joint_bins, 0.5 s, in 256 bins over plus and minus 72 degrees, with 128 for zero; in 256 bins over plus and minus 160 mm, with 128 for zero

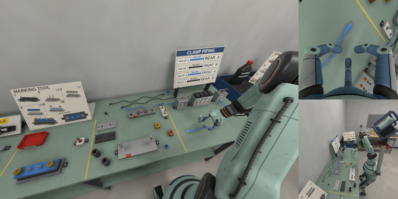R joints 54 31 112 39 57 -89, 316 -258 69, 23 47 -85, 96 3 27, 34, tips 0 -25 133, 21 12 133, -21 13 133. Torso joints 298. Base. Head -15 45. Camera 49 189 673, 68 -18 -71, -26 -97 0

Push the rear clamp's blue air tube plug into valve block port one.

125 130 132 126 128 117 60 128 128 128 128 128 128 128 128 128 128 128 128 128 128 128
